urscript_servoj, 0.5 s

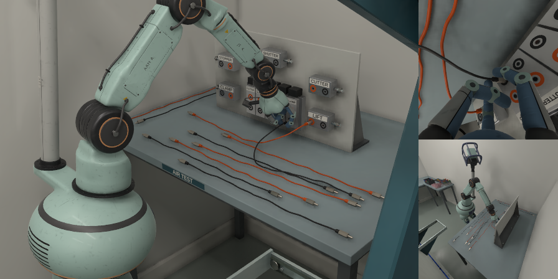R joints 8 28 101 17 17 -25, 591 -69 64, 44 1 -90, 90 3 44, 27, tips 0 29 102, 15 9 146, -15 9 146. Torso joints 249. Base. Camera -644 -1115 778, 59 68 -43, 74 -67 -4
servoj([0.1407, 0.4877, 1.7574, 0.3046, 0.2973, -0.4338])
rq_move(207)
set_thumb([0.000, 0.029, 0.102])
set_index([0.015, 0.009, 0.146])
set_middle([-0.015, 0.009, 0.146])
set_torso([0.249])
set_base([0.000, 0.000, 0.0000])

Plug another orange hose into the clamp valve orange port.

servoj([0.1520, 0.3976, 1.7847, 0.3012, 0.3729, -0.4660])
rq_move(208)
set_thumb([0.000, 0.028, 0.102])
set_middle([-0.016, 0.009, 0.146])
